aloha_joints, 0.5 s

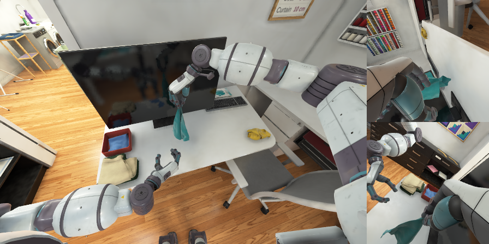R joints 91 40 -86 98 113 -65 -49, 615 -30 648, 0 0 -100, -18 98 0, 0, tips 21 52 153, 30 63 155, 10 60 154. L joints 34 52 -88 134 -46 -56 9, 430 61 445, 93 18 -33, -19 98 1, 55, tips 21 -20 153, 30 -96 155, 6 -96 154. Torso joints 569. Base. Head -5 48. Camera 104 -7 1073, 67 -6 -74, -9 -100 0
[0.596, 0.914, -1.532, 2.339, -0.804, -0.984, 0.161, 0.47, 0.021, -0.020, 0.153, 0.030, -0.096, 0.155, 0.006, -0.096, 0.154, 1.581, 0.701, -1.504, 1.703, 1.969, -1.126, -0.858, 0.00, 0.021, 0.052, 0.153, 0.030, 0.063, 0.155, 0.010, 0.060, 0.154, 0.569, 0.000, 0.000, 0.000, -0.086, 0.836]

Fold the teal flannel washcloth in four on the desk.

[0.596, 0.913, -1.532, 2.339, -0.803, -0.984, 0.161, 0.47, 0.021, -0.020, 0.153, 0.030, -0.095, 0.155, 0.006, -0.096, 0.154, 1.581, 0.698, -1.502, 1.697, 1.972, -1.130, -0.863, 0.00, 0.026, 0.087, 0.137, 0.028, 0.037, 0.142, 0.007, 0.049, 0.148, 0.569, 0.000, 0.000, 0.000, -0.086, 0.836]
